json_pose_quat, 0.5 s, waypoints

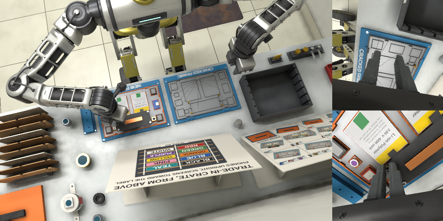R 361 -203 25, 0 0 -100, 51 86 0, 7. L 310 255 111, 0 0 -100, 100 -1 0, 25. Base. Camera 668 -67 989, -29 5 -96, 25 97 -2
{"right": {"position": [0.361, -0.203, 0.025], "rotation": [0.000, 0.266, 0.964, 0.000], "gripper": 0.007}, "left": {"position": [0.310, 0.255, 0.111], "rotation": [0.002, -0.709, -0.705, 0.001], "gripper": 0.025}, "base": [0.000, 0.000, 0.000]}

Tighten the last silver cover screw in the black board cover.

{"right": {"position": [0.360, -0.203, 0.025], "rotation": [-0.002, 0.406, 0.914, -0.002], "gripper": 0.000}, "left": {"rotation": [0.003, -0.709, -0.705, 0.000]}}
